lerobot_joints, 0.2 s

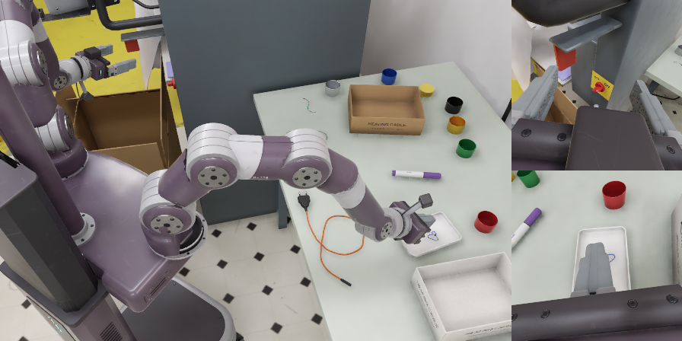R joints 52 40 46 66 139 33 23, 485 -609 85, 75 -38 -55, -46 -89 -1, 0. L joints 49 13 32 128 -55 -70 2, 433 356 245, 96 -6 -27, -8 -99 -7, 94. Torso joints 650. Base. Camera -290 -677 1056, 53 40 -75, 57 -82 -4
{"right_j1.pos": 52.3, "right_j2.pos": 39.8, "right_j3.pos": 45.5, "right_j4.pos": 66.2, "right_j5.pos": 139.0, "right_j6.pos": 32.8, "right_j7.pos": 22.6, "right_grip.pos": 0, "left_j1.pos": 49.0, "left_j2.pos": 12.8, "left_j3.pos": 32.3, "left_j4.pos": 127.6, "left_j5.pos": -54.5, "left_j6.pos": -69.8, "left_j7.pos": 2.0, "left_grip.pos": 100, "t1.pos": 650.4, "forward.pos": 0.0, "left.pos": 0.0, "turn_left.pos": 0.0}

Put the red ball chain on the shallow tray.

{"right_j1.pos": 52.4, "right_j2.pos": 43.3, "right_j3.pos": 46.4, "right_j4.pos": 63.5, "right_j5.pos": 140.8, "right_j6.pos": 34.0, "right_j7.pos": 20.6, "right_grip.pos": 0, "left_j1.pos": 48.9, "left_j2.pos": 12.8, "left_j3.pos": 32.4, "left_j4.pos": 127.6, "left_j5.pos": -54.4, "left_j6.pos": -69.8, "left_j7.pos": 1.9, "left_grip.pos": 100, "t1.pos": 650.5, "forward.pos": 0.0, "left.pos": 0.0, "turn_left.pos": 0.0}
